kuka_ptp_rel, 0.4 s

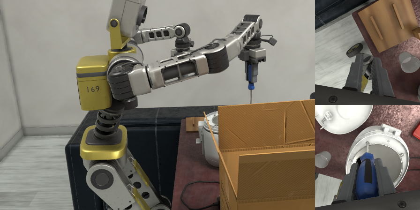R joints 100 1 -82 56 -85 101 -148, 514 21 319, 0 3 -100, 41 -91 -3, 24. L joints 96 96 -87 127 96 -98 74, 290 390 243, -1 0 -100, 69 -73 0, 15. Torso joints 395. Base. Camera 128 -1618 817, 1 94 -33, 100 -4 -7

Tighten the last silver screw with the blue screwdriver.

R: PTP_REL {A1 0.56, A2 -0.27, A3 0.23, A4 -0.33, A5 0.26, A6 0.46, A7 0.05}
R: GRIP(0.0)
L: PTP_REL {A1 0.04, A2 0.14, A3 0.04, A4 0.15, A5 0.02, A6 -0.02, A7 0.01}
